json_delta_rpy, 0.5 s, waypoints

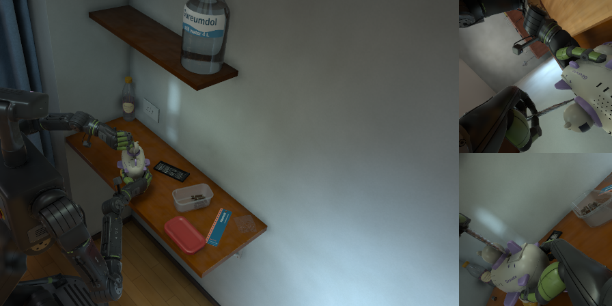R 459 18 80, 45 88 -11, 89 -46 -3, 73, tips 16 3 125, 21 92 126, 4 90 125, -12 85 121, -28 104 102. L 462 21 240, 91 -42 -7, 42 91 5, 0, tips 16 -38 106, 19 -54 107, 7 -46 62, -10 -44 55, -22 -42 50. Base. Camera -286 -1063 1271, 61 49 -62, 71 -69 14

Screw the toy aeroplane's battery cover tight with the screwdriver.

{"right": {"position": {"x": 0.5, "y": -0.2, "z": -0.7}, "rotation": {"roll": 0.1, "pitch": 0.1, "yaw": 0.0}, "grip": 0.60, "thumb": {"thumb_x": 3.8, "thumb_y": 53.9, "thumb_z": -13.0}, "index": {"index_x": -1.5, "index_y": -37.0, "index_z": -5.0}, "middle": {"middle_x": 0.7, "middle_y": -19.9, "middle_z": -3.0}, "ring": {"ring_x": 0.0, "ring_y": -0.1, "ring_z": 0.0}, "little": {"little_x": -0.1, "little_y": 0.7, "little_z": -0.7}}, "left": {"position": {"x": 7.8, "y": -1.4, "z": 0.0}, "rotation": {"roll": 0.6, "pitch": 0.8, "yaw": 30.9}, "thumb": {"thumb_x": 5.0, "thumb_y": -17.6, "thumb_z": -9.6}, "index": {"index_x": 6.1, "index_y": 23.5, "index_z": -20.7}, "middle": {"middle_x": 0.0, "middle_y": 0.8, "middle_z": 1.1}, "ring": {"ring_x": -0.1, "ring_y": -0.3, "ring_z": 0.5}, "little": {"little_x": -0.3, "little_y": 0.4, "little_z": 0.4}}, "base": {"forward": 0.0, "left": -0.2, "turn_left": 0.0}}
